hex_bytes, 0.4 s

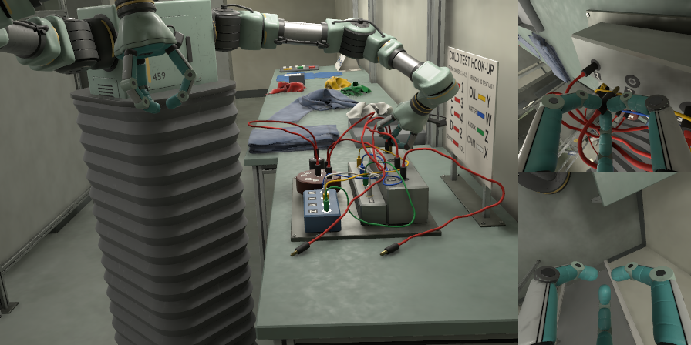R -166 147 841, 15 97 -21, 54 -26 -80, 22, tips 0 -19 133, 16 10 133, -16 10 132. L 342 390 1495, -37 70 62, 36 72 -60, 12, tips 0 12 130, 13 -6 133, -14 -6 132. Base. Camera 561, -2 29 96, 100 8 0

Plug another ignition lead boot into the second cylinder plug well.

801804803800800800D7F8008008008008008008008008007FA8057FB800800800FF4800800800800800800800800800800800800
